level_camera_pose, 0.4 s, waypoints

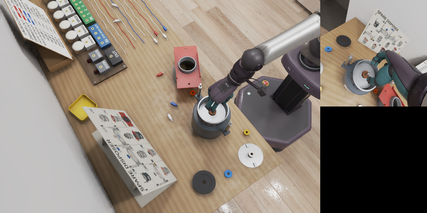R 189 972 438, 1 100 0, -86 1 -52, 43, tips 15 17 124, 24 75 125, 7 76 125, -10 40 66, -21 39 60. Base. Camera 1207, -4 91 41, 100 5 0
R547743360501600500414501448043t500500500i500500500m500500500r500500500l500500500 B500500500

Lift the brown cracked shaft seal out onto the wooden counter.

R544764362500600500415500447044
